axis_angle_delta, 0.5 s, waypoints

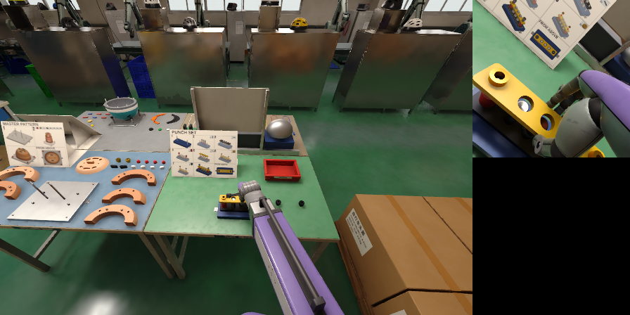R 619 262 111, -1 4 -100, 97 24 0, 39, tips 15 18 122, 21 73 123, 4 71 122, -13 69 119, -27 67 107. Base. Camera 39 187 894, 74 13 -66, 17 -98 0

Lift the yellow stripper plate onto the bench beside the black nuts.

position: -0.1 0.0 2.6; rotation: -0.75 0.65 -0.08 0.1; gripper: 2.4; thumb: 0.1 2.3 -0.6; index: -0.1 -1.6 -0.3; middle: 0.0 -0.7 -0.2; ring: 0.0 -0.4 -0.1; little: 0.0 0.0 0.0
base: 0.0 0.0 0.0
